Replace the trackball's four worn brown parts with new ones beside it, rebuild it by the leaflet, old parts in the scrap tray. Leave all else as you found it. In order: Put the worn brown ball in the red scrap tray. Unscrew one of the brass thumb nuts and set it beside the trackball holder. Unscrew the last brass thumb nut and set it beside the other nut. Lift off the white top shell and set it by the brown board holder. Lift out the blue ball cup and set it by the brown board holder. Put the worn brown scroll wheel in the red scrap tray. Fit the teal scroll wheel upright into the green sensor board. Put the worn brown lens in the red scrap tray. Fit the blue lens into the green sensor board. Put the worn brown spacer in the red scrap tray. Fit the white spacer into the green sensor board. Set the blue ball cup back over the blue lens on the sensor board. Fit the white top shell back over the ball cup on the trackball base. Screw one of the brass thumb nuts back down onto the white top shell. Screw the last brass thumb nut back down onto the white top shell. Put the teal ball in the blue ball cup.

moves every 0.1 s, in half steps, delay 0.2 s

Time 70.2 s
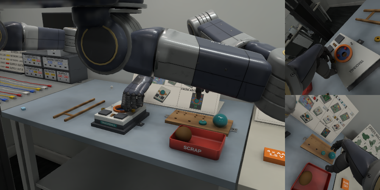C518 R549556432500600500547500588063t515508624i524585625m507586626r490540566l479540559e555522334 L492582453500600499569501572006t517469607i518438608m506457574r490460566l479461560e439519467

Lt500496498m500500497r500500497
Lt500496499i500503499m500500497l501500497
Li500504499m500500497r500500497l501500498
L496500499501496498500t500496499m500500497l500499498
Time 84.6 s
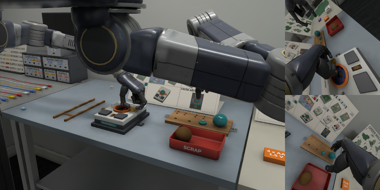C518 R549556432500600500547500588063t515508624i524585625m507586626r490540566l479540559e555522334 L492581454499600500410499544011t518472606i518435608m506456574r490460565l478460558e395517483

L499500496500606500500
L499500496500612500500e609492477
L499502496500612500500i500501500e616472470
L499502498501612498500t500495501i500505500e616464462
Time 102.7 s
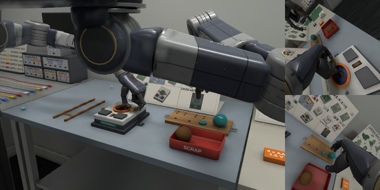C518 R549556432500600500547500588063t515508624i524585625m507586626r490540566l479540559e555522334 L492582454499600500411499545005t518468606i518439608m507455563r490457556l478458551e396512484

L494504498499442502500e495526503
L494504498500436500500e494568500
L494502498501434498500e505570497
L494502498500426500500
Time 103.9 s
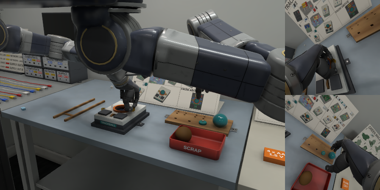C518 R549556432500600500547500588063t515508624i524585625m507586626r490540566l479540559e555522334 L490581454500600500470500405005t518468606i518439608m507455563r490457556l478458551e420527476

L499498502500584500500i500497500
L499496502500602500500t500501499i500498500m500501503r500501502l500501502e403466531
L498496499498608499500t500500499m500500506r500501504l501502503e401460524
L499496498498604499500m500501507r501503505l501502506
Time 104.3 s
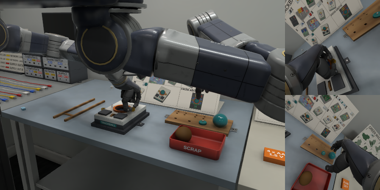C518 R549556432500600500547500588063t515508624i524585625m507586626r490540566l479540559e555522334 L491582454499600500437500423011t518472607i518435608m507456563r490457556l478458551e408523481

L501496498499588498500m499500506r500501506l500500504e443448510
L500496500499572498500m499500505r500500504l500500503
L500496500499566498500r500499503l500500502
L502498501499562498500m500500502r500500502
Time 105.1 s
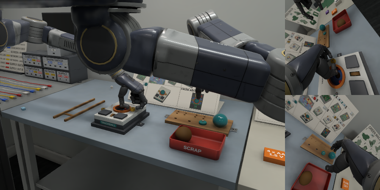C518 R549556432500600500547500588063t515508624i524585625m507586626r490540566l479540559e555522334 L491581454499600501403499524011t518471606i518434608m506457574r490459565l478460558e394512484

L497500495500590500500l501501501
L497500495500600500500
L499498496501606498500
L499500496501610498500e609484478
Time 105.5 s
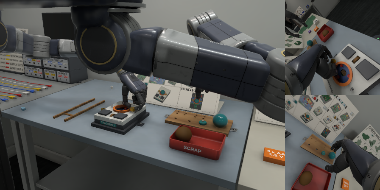C518 R549556432500600500547500588063t515508624i524585625m507586626r490540566l479540559e555522334 L491581454499600500431499572011t518471606i518434608m506457574r490459566l478460559e400527481

L499502496502612501500t499498500i500503500e616464470
L499502498502612501500t499495500i500505500
L497500497502610501500e609468451
L496500499502594501500t500498501i501505500
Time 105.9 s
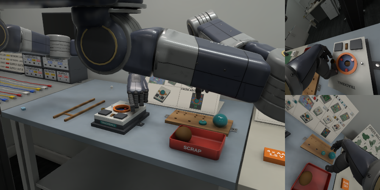C518 R549556432500600500547500588063t515508624i524585625m507586626r490540566l479540559e555522334 L492581453500600500505500600011t518471606i518435608m506457574r490460566l479461560e421525476

L496502499502568501500t500501500i500501499
L496502499502522501500t500499498i500503498m500500499r500500499l500500499
L498502501504474501500t500495497i501504497m500500497r500500497l501500497
L497500503502432501500e455510530
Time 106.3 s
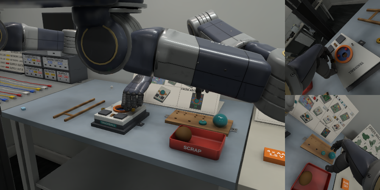C518 R549556432500600500547500588063t515508624i524585625m507586626r490540566l479540559e555522334 L491582453500600499567501574006t518469607i518439608m506457574r490460566l479461560e438521468

L499500504502406499500t501494498i501505498m500500497r500500497
L497500503502394499500m500500497r500500497l501500497e403520546
L497500503500390500500m500500497
L497500503500388500500i501506498m500500497r500500497e390518532
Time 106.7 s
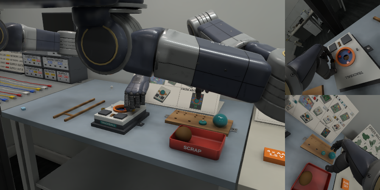C518 R549556432500600500547500588063t515508624i524585625m507586626r490540566l479540559e555522334 L492582453500600500521500598005t517468606i518439607m506456570r490460563l479461557e423524476

L497500503500388500500m500500497r500500497l500500498
L497500503501396498500e403498517
L498500501501404498500m500500497r500499497l500499498e427474514
L496500501500412500500e448454512
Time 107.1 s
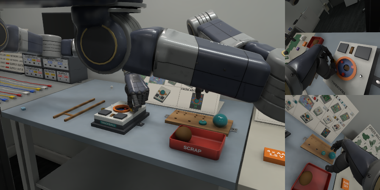C518 R549556432500600500547500588063t515508624i524585625m507586626r490540566l479540559e555522334 L492582454499600500451499587005t518468606i518439607m506456567r490460560l480461554e406527480

L496500501500426500500
L496500501501436498500m500499498r499499499l500499499e486446506
L496500501501438498500
Re501500504 L494502498500438500500e510458503
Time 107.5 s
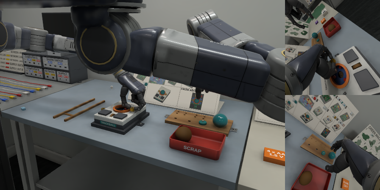C518 R549556432500600500547500588063t515508624i524585625m507586626r490540566l479540559e555522334 L492582454499600500406499535005t518468606i519439608m506456564r491459557l479460552e394515483

L494502498500438500500m500499500r500498499l500499499
L496502499500438500500
L496502499500430500500
L496502499500414500500e550540494
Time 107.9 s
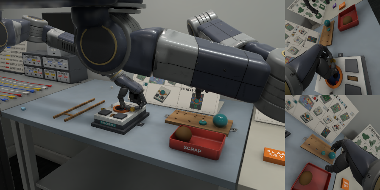C518 R549556432500600500547500588063t515508624i524585625m507586626r490540566l479540559e555522334 L491582454500600500400500495005t518468606i519439608m506455562r490458556l479459551e395510484

L496502499500400500500
L496500499502392501500e596540479
L494500498501390502500e608534468
L496502499501390502500
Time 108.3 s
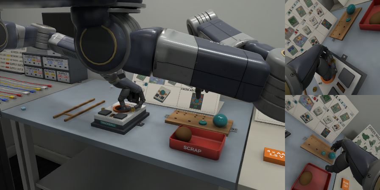C518 R549556432500600500547500588063t515508624i524585625m507586626r490540566l479540559e555522334 L491582454501600499428500431006t518468606i519439608m506455563r490457556l478458551e410520481

L495502496501396502500e592530457
L493502496499416502500e574504464
L495502496499442502500e551486476
L494500498499470502500
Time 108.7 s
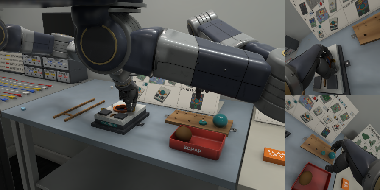C518 R549556432500600500547500588063t515508624i524585625m507586626r490540566l479540559e555522334 L491582454501600500497500400006t518468606i519439608m506455563r490457556l478458551e429525473

hold
hold
L496494499e504484501
L496486499e506474502
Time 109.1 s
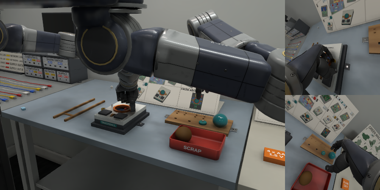C518 R549556432500600500547500588063t515508624i524585625m507586626r490540566l479540559e555522334 L490582454501600500516500401006t518468606i519440608m506455563r490457556l478458551e432524471

L496482499e506476500
L498484499e504476501
L498490499e504476501
L498494499e501480502
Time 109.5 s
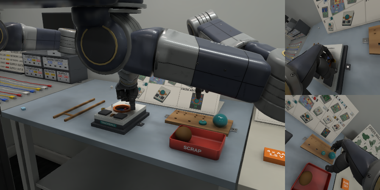C518 R549556432500600500547500588063t515508624i524585625m507586626r490540566l479540559e555522334 L490579454500600500516500401006t518468606i519440608m506455563r490457556l478458551e432520472

Le504482499
hold
hold
hold
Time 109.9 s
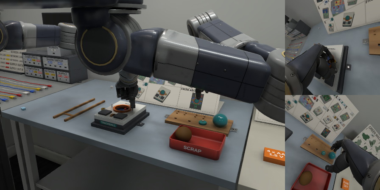C518 R549556432500600500547500588063t515508624i524585625m507586626r490540566l479540559e555522334 L490578454500600500516500401006t518468606i519440608m506455563r490457556l478458551e433515472

hold
L496488501e499482502
L495478503500502500500e499468502
L488480511500510500500e486462511
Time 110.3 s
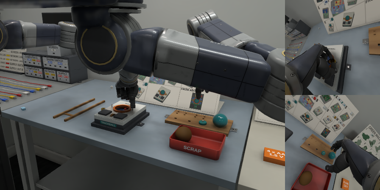C518 R549556432500600500547500588063t515508624i524585625m507586626r490540566l479540559e555522334 L490578454500600500516500401006t518468606i519440608m506455563r490457556l478458551e433515472

L483488522500518500500e467468519
L475496534500526500500e451476525
L470500543500532500500
L467502547500536500500
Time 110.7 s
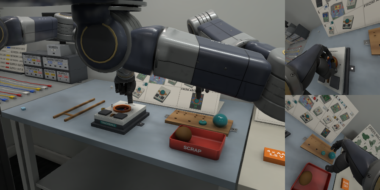C518 R549556432500600500547500588063t515508624i524585625m507586626r490540566l479540559e555522334 L488575457500600500507500400006t518468606i519440608m506455563r490457556l478458551e430507474

L465500546500538500500e417496527
L466500544500538500500
L468502545499536498500
L467502547501536498500
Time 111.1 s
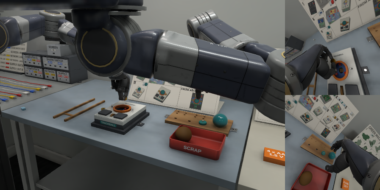C518 R549556432500600500547500588063t515508624i524585625m507586626r490540566l479540559e556522334 L481575468499600500479500402006t518468606i519440608m506455563r490457556l478458551e414505481

L467502547500536500500e410484506
L468502545500536500500e416482500
L468502545500536500500e416486496
L465502546500536500500e422488489
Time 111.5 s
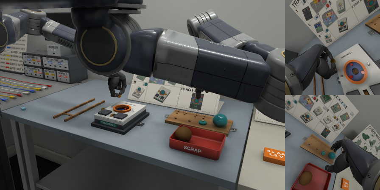C518 R549555432500600500547500588063t515508624i524585625m507586626r490540566l479540559e555522334 L475576478499600500453500412006t518468606i519440608m506455563r490457556l478458551e395503483

L467500547501536498500e429486485
L468504543501536498500
L471510539500532500500
L478532531500524500500
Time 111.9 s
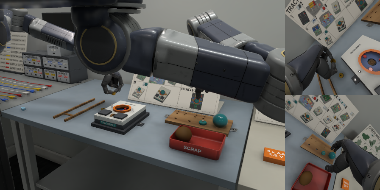C518 R549556432500600500547500588063t515508624i524585625m507586626r490540566l479540559e555522334 L468577488499600500431500428006t518468606i519440608m506455563r490457556l478458551e378499481

L486554519501516498500
L493562508e499544504
L496554501t500496498i500505498e507540504
L499540498500500500500t500499499i500502499e505528504
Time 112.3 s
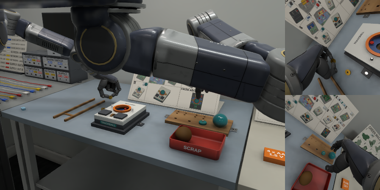C518 R549556432500600500547500588063t515508624i524585625m507586626r490540566l479540559e555522334 L464587494500600500420500440006t518468606i519440608m506455563r490457556l478458551e371504480

L499526498t500501500i500499500
L499512498t500503500i500498500
Lt500504500i500496500
Lt500505502i500496500
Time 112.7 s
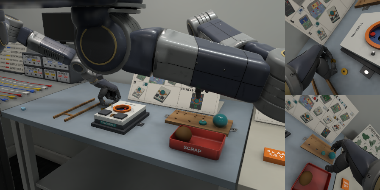C518 R549556432500600500547500588063t515508624i524585625m507586626r490540566l479540559e555522334 L464593494500600500420500440006t518468606i518439608m506455563r490457556l478458551e371508480

Lt499505500i499494500m500501505r500502504l500501503
Lt499503500m500502507
Lm500502507r500502507l501502506
Lm500500506r500500504l500501503
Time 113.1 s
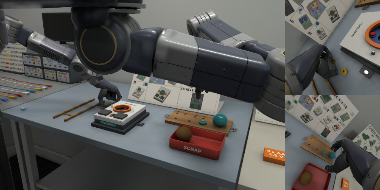C518 R549556432500600500547500588063t515508624i524585625m507586626r490540566l479540559e555522334 L464593494500600500420500440015t518474607i518433608m506455565r490458558l478459552e371509480

Lm500500505r500500504
L500498500r500500502l500500502
Lr500500502
Lr500500502
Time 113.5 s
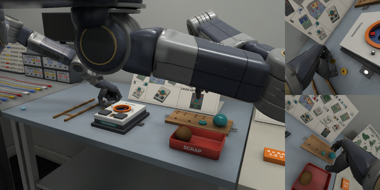C518 R549556432500600500547500588063t515508624i524585625m507586626r490540566l479540559e555522334 L464593494500600500420500440016t517475607i517431608m506457573r490459563l478460556e371509480

L499498498l500500502
Lr500501501
hold
L498492499l501500501
L499482498
L499460498
